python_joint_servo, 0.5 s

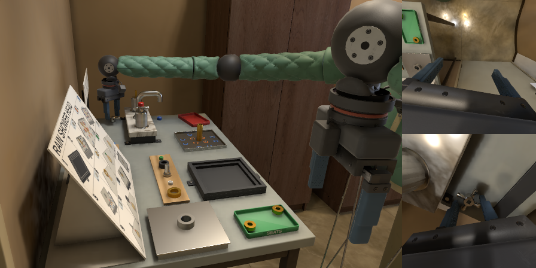R joints 78 38 -72 47 76 -91 43, 1021 -512 29, 0 0 -100, 58 82 0, 46. L joints 93 83 -76 125 -80 104 -136, 560 469 252, 0 0 -100, 0 100 0, 110. Torso joints 624. Base. Camera 784 811 493, -10 -92 -38, -99 9 5
right.servo_j([1.363, 0.659, -1.250, 0.827, 1.321, -1.590, 0.751])
right.gripper.move(0.046)
left.servo_j([1.631, 1.443, -1.325, 2.180, -1.392, 1.812, -2.381])
left.gripper.move(0.110)
torso.move(0.624)
base.move(0.000, 0.000, 0.000)

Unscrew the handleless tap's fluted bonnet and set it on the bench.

right.servo_j([1.444, 0.714, -1.215, 0.939, 1.328, -1.724, 1.317])
right.gripper.move(0.060)
